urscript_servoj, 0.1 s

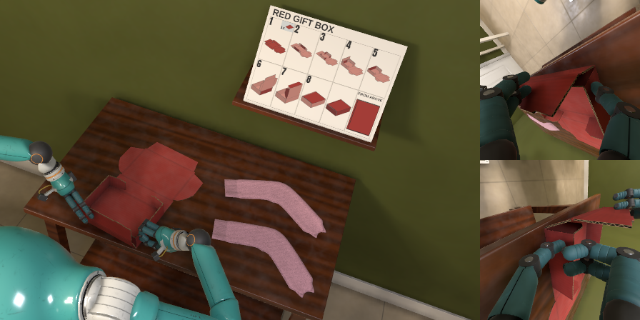R joints 31 61 -20 117 98 -55 -51, 411 -138 46, 10 80 -59, 9 59 80, 0, tips 0 -1 146, 12 11 108, -12 12 108. L joints 81 68 -67 119 97 -53 -66, 412 71 73, -7 -56 -83, 59 65 -49, 92, tips 0 56 145, 12 -53 147, -12 -53 147. Torso joints 417. Base. Camera -387 -546 1455, 66 12 -74, 32 -94 13
servoj([0.5349, 1.0715, -0.3543, 2.0443, 1.7125, -0.9607, -0.8958]) # right
rq_move(255) # right
set_thumb([0.000, -0.001, 0.146]) # right
set_index([0.012, 0.011, 0.108]) # right
set_middle([-0.012, 0.012, 0.108]) # right
servoj([1.4121, 1.1862, -1.1749, 2.0694, 1.7017, -0.9205, -1.1445]) # left
rq_move(68) # left
set_thumb([0.000, 0.056, 0.145]) # left
set_index([0.012, -0.053, 0.147]) # left
set_middle([-0.012, -0.053, 0.147]) # left
set_torso([0.417])
set_base([0.000, 0.000, 0.0000])

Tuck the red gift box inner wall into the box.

servoj([0.5390, 1.0652, -0.3606, 2.0450, 1.7091, -0.9580, -0.8936]) # right
set_thumb([0.000, 0.002, 0.145]) # right
set_index([0.012, 0.012, 0.108]) # right
servoj([1.4319, 1.1530, -1.1768, 2.0225, 1.7537, -0.9598, -1.1093]) # left
rq_move(98) # left
set_thumb([0.000, 0.047, 0.146]) # left
set_base([0.000, 0.000, -0.0001])
